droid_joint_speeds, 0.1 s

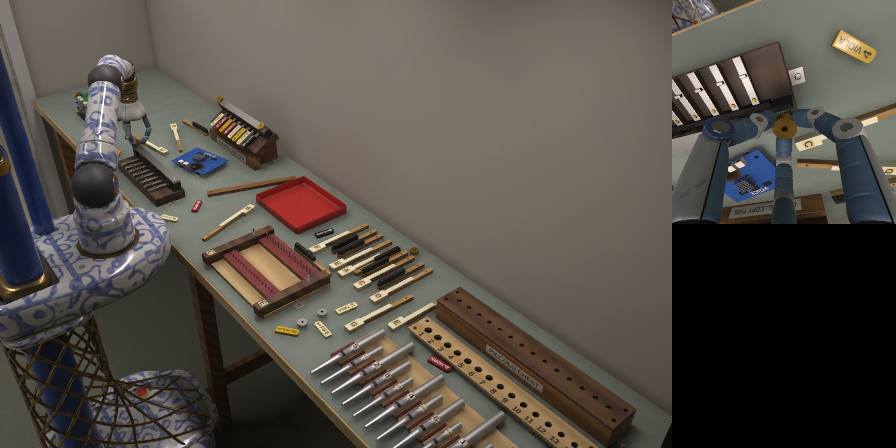R joints -58 58 6 54 -5 69 19, 355 536 86, -2 -1 -100, 71 70 -3, 20, tips 0 -17 146, 17 9 146, -15 9 146. Torso joints 579. Base. Camera -298 -1533 1153, 48 67 -57, 81 -59 -2

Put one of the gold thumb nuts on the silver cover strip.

[-0.16, -0.04, -0.39, 0.06, 0.39, -0.07, 1.95, 0.96, 0.000, 0.000, 0.000, 0.000, 0.000, 0.000, 0.000, 0.000, 0.000, 0.000, 0.000, 0.000, 0.00]
